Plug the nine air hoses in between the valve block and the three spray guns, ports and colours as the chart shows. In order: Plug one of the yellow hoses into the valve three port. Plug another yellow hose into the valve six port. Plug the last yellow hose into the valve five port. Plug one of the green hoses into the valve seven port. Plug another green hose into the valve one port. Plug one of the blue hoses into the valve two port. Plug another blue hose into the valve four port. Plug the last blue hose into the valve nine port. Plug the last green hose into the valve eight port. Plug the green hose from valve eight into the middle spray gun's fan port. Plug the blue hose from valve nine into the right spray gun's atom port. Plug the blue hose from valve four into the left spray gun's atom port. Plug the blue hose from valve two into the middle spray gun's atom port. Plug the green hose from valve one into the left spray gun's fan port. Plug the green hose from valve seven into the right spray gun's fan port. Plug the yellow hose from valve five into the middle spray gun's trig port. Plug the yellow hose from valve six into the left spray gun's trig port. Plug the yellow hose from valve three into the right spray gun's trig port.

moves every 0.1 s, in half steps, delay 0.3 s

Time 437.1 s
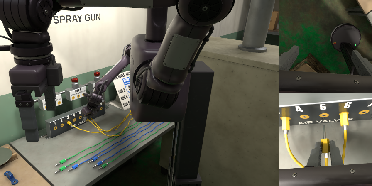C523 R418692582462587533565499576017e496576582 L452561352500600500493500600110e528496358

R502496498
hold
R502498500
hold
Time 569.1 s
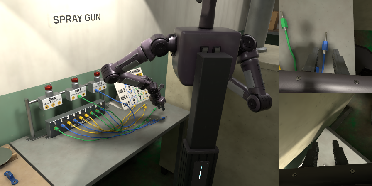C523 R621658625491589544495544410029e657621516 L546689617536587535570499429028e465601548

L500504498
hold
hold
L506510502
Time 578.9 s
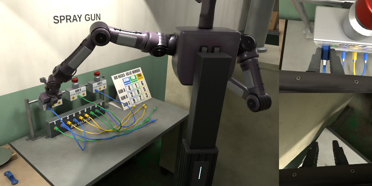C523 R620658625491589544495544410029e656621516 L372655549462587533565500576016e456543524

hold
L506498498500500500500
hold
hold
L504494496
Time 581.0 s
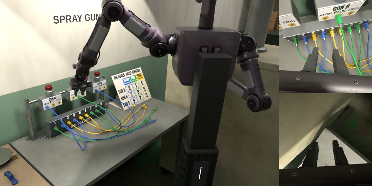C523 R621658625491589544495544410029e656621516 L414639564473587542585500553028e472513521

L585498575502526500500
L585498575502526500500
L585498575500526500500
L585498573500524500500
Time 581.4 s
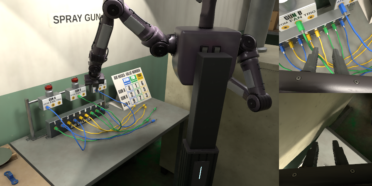C523 R621658625491589544495544410029e656621516 L435639582484587547595500533028e472511524

L585498573500524500500e480516524
L585498573500526500500e476522528
L589502571500528498500e472532528
L591506565500528498500
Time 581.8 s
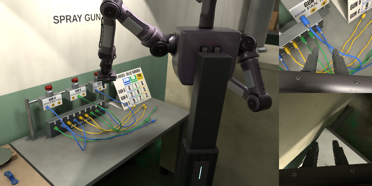C523 R621658625491589544495544410029e656621516 L454639599493587549599500514028e469514527

L596516551500530500500
L600528537502534500500
L600542515502534500500
L598554495500534500500
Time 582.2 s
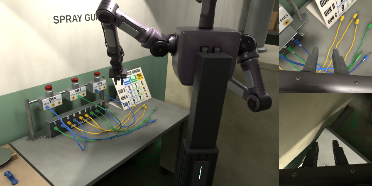C523 R621658625491589544495544410029e657621516 L473640615504587549600499493028e463520534

L592560479500534500500
L586564467500534500500
L584566461500532500500
L584568459500532500500
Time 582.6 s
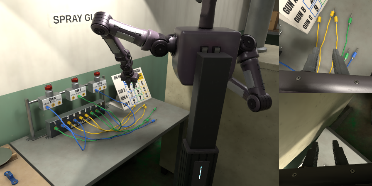C523 R621658625491589544495544410029e657621516 L494649619516587547595500468028e455536540

L580572461500530500500
L572576465500528500500
L558586473500522500500
L542594480500516500500
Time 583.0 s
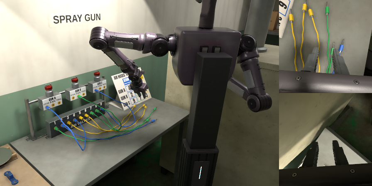C523 R621658625491589544495544410029e657621516 L512664612528587541584500445028e452554543

L526590488500510500500
L512578496
L504558498
L502538498
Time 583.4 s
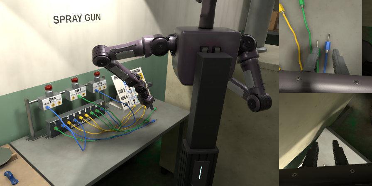C523 R621658625491589544495544410029e657621516 L525683606535587536573499432028e454577543

L500518498
hold
hold
hold
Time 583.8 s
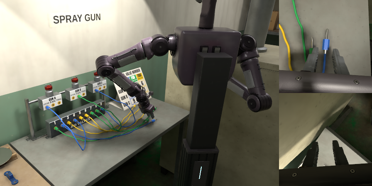C523 R621658625491589544495544410029e657621516 L526697606535587535572499430028e458588542

L506510504
L512522508502502500500
L518530512
L518534514
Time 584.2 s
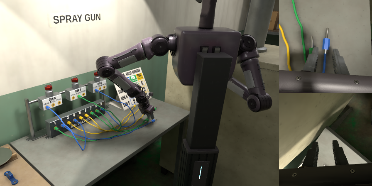C523 R621658625491589544495544410029e657621516 L526698606535587535572499430028e458589542

L516530510500500502500
L510520508
L506510504
hold
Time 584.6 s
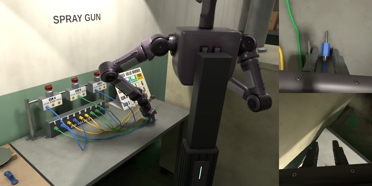C523 R621658625491589544495544410029e657621516 L530705609535586536571500430028e462596543

hold
L500498498500500500472
hold
hold
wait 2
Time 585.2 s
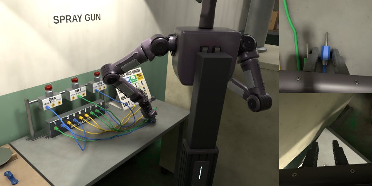C523 R621658625491589544495544410029e657621516 L531707610535587536571500430028e464599544

hold
hold
hold
L500482496
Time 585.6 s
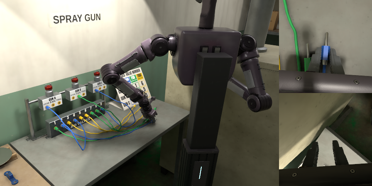C523 R621658625491589544495544410029e657621516 L531707610535587535571500430016e464599544

L496464492
L494442490
L492422488
L488406486
L482398488500496500500
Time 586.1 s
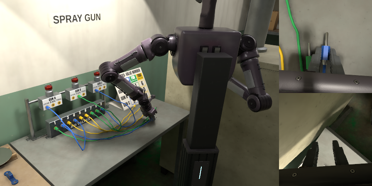C523 R621658625491589544495544410029e657621516 L530702609535587535571500430016e462596543

L470400498500488500500
L456404508500480500500
L442414521500472500500
L432426529502466500500
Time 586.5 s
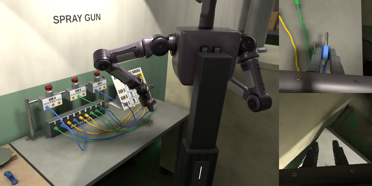C523 R621658625491589544495544410029e657621516 L526681607534587536573500432016e455579543

L430432533502464500500
L430436533500462500500
L428438533500462500500
L428438531500464500500
